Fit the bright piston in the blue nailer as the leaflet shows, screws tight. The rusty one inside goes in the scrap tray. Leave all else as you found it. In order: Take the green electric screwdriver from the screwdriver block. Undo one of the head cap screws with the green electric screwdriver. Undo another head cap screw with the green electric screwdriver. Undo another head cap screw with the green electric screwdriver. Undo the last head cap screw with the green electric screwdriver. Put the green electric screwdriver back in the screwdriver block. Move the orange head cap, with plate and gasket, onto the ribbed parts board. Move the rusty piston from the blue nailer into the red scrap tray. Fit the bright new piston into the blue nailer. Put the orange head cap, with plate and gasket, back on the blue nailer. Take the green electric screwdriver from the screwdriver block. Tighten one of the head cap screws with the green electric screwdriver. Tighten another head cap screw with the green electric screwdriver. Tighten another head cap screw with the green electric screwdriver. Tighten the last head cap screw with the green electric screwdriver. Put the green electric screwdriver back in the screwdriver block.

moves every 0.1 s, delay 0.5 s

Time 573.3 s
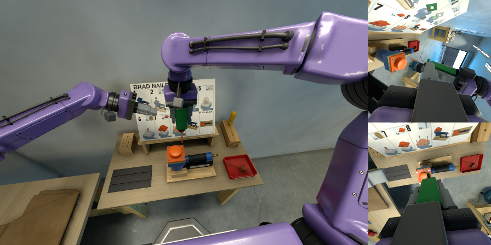C547 R496581330500600500599500514046e566516284 L472581341590542512542409505000e377562264

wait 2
L508503501
L518507502
L532514503
L543519504e517504525
L550523505
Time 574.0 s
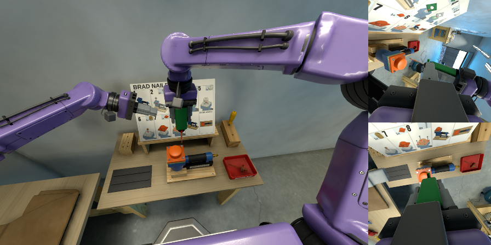C547 R496581330500600500599500514046e566516284 L472581341590542512542409505000e377562264

L551523505
L544520501
L535515496
L523510488
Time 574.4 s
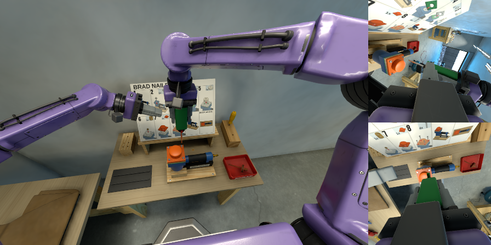C547 R496581330500600500599500514046e566516284 L478584342590542512542409505000e378561267

L513505484
L505501486
hold
hold
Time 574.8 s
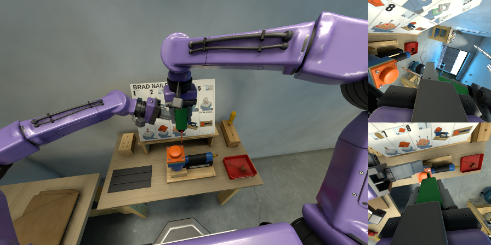C547 R496581330500600500599500514046e565516284 L494592343590542512542409505000e386563277

R500499500
hold
hold
L496499507
